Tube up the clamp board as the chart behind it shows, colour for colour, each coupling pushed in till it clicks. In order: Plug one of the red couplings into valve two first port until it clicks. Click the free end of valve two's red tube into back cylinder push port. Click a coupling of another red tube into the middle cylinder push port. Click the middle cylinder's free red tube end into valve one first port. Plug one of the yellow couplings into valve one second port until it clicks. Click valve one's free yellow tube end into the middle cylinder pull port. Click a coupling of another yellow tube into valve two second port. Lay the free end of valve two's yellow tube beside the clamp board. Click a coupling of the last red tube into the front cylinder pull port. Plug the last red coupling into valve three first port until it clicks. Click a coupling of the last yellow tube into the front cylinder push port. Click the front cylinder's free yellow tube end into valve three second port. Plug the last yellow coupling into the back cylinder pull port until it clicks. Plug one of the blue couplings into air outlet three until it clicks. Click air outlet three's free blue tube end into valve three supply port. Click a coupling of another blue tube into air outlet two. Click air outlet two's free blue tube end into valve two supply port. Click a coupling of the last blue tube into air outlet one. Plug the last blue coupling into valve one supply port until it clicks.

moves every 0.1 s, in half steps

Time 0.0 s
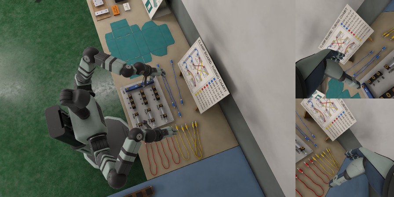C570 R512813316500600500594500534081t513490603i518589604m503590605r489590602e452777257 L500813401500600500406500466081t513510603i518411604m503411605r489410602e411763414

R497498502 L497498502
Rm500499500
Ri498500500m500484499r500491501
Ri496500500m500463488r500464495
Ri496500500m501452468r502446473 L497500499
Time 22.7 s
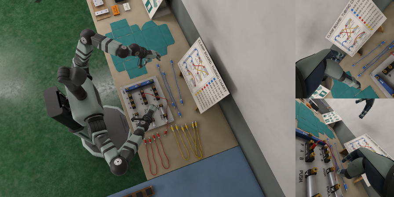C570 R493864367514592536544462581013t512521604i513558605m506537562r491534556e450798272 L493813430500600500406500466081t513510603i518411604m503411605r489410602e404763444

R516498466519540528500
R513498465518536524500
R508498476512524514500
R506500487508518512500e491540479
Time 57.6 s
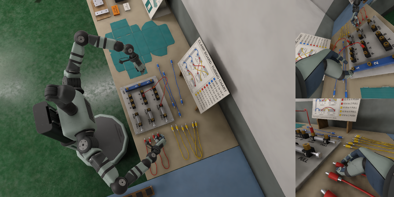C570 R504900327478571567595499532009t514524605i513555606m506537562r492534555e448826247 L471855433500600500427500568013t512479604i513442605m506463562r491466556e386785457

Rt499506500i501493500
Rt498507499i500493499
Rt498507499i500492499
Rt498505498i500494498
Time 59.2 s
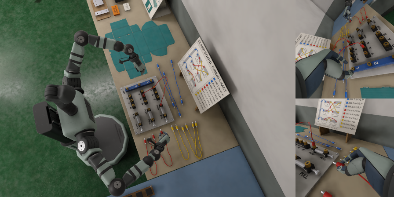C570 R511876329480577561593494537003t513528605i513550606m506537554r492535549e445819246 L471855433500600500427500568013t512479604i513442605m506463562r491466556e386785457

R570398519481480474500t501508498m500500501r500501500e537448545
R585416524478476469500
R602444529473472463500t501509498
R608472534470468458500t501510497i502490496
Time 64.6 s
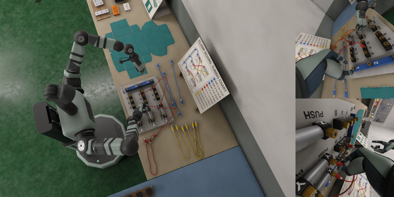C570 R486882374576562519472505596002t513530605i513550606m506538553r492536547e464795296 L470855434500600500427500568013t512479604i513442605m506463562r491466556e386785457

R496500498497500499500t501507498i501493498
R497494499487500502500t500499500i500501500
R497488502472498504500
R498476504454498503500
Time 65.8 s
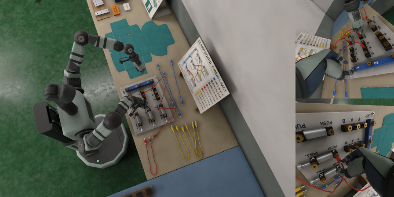C570 R486874373571566474470562573013t513522605i513558606m506536560r492534554e443774325 L471855434500600500427500568013t512479604i513442605m506463562r491466556e386785457

Rm499500502
hold
R503498498m500500502
R507498496
R504502495
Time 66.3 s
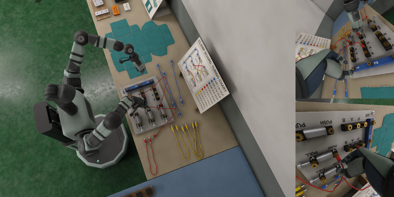C570 R486874373571566474470562573012t513522605i513557606m505536562r492534555e444775325 L470855434500600500427500568013t512479604i513442605m506463562r491466556e386785457

R499506496
R497510499
R498514504
R498516504i500502500
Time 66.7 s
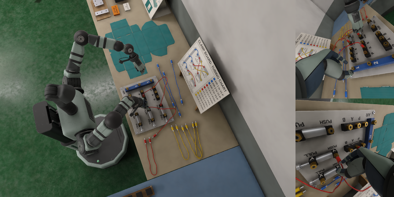C570 R486875374571566474470561573010t513522605i513552605m505536562r492534555e444776326 L470855434500600500427500568013t512479604i513442605m506463562r491466556e386785457

R497516502i500506501
R497516499i499509501
R498516497i499512502
R499516496i499515503
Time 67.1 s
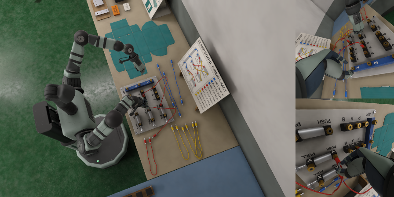C570 R486877376571565474470561573007t513522605i514547602m505536563r492534555e445777328 L470855434500600500427500568013t512479604i513442605m506463562r491466556e386785457

R499516496i498518504
R498516494i498520504
R500518493i498522504
R500520493i498525505
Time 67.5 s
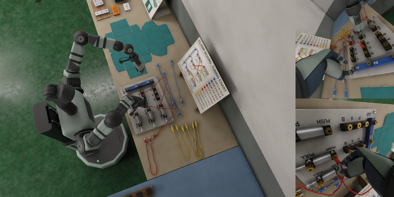C570 R486877376571565475470561573007t513522605i514547602m505536563r492534555e445777328 L470855434500600500427500568013t512479604i513442605m506463562r491466556e387785457

R501522490i498527504
R501522490i498528504
R501520490i498529503
Ri498531503
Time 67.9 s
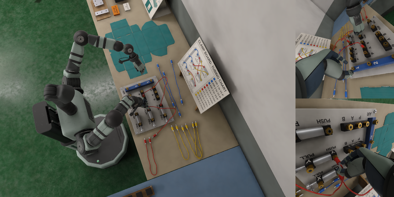C570 R486878376571565475470561573008t513522605i514548603m505536563r492534555e445778329 L470855434500600500427500568013t512479604i513442605m506463562r491466556e387785456

Ri498533502
R502522492i498535502
R502522492i498536501
R499518491i498537501
R485496488i498538501
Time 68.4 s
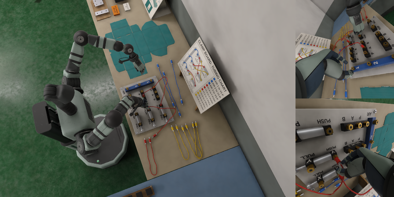C570 R486877375571565474471561573009t513522605i513552604m505536563r492534555e445777328 L470855434500600500427500568013t512479604i513442605m506463562r491466556e387785456

R472470483501500502500i499538500
R472444468505502504500i500520499
R482424447510508508500i501483501
R506434417516520518500i501474501e501474377
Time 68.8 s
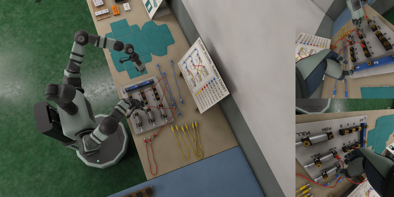C570 R481867369568569475470557576024t513522605i512580606m505536563r492534555e440769317 L471855434500600500427500568013t512479604i513442605m506463562r491466556e386785457

R531454394523530528500i501477500e521502353
R542472392528536536500
R539480403532538539500
R535480410533538540500
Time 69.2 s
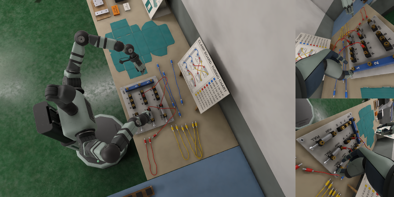C570 R489860344538590479482529594013t513522605i513558606m505536563r492534555e443772285 L471855434500600500427500568013t512479604i513442605m506463562r491466556e386785457

R533478412532538539500
R535480403530538538500
R538482397527534535500
R536484405521526525500
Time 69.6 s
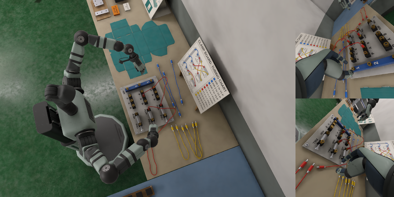C570 R496857323507600495504504600013t513522605i513558606m505536563r492534555e441784262 L471855433500600500427500568013t512479604i513442605m506463562r491466556e386785457

R527486418514518517500
R520488439507510510500
R513492458503506505500
R506496480
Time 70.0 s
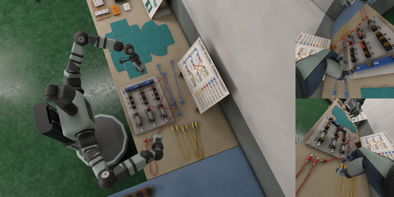C570 R500855311500600501511499599013t513522605i513558606m505536563r492534555e438788255 L471855433500600500427500568013t512479604i513442605m506463562r491466556e386785457

R500498493
hold
hold
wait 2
R497498502
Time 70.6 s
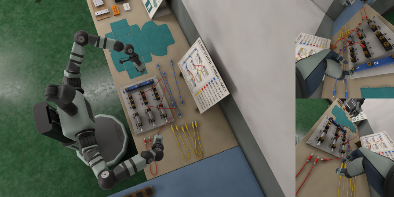C570 R500855311500600500511500599013t513522605i513558606m505536563r492534555e438788255 L471855433500600500427500568013t512479604i513442605m506463562r491466556e386785457

R495498503
hold
hold
hold
B501497500
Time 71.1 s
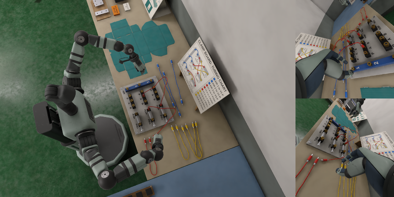C570 R500855311500600500511500599013t513522605i513558606m505536563r492534555e438788255 L471855433500600500427500568013t512479604i513442605m506463562r491466556e386785457

B506487500
B513473500
B518460500
B522452500
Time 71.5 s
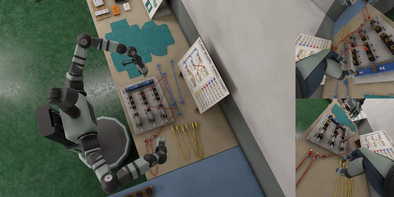C570 R505854307501600500511500599013t513522605i513558606m505536563r492534555e447788247 L476855429500600499427501568013t512479604i513442605m506463562r491466556e395785448

B524449500
B524450500
B520456501
B516465501
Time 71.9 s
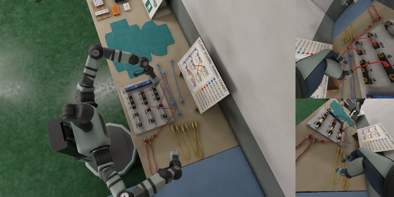C570 R525855286500600501511499599013t513522605i513558606m505536563r492534555e463788230 L496855408499600500427499568013t512479604i513442605m506463562r491466556e411785432

B510477500
B504491499
hold
hold
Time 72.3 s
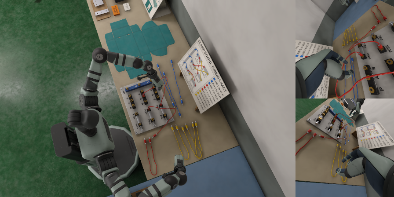C570 R530855281500600501511499599013t513522605i513558606m505536563r492534555e467788225 L501855403500600500427499568013t512479604i513442605m506463562r491466556e415785427

hold
hold
hold
hold
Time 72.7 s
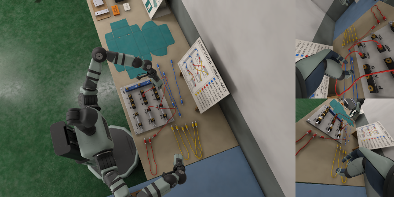C570 R529855282500600500511500599013t513522605i513558606m505536563r492534555e468788226 L500855404500600500427500568013t512479604i513442605m506463562r491466556e416785427

hold
hold
hold
L500502478498500501500
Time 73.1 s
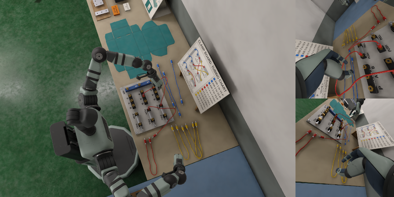C570 R529855282500600500511500599013t513522605i513558606m505536563r492534555e468788226 L500855404500600500427500568013t512479604i513442605m506463562r491466556e416785427

L501506454498502504500
L505510430497502507500
L506514410492502510500
L506518396487504516500
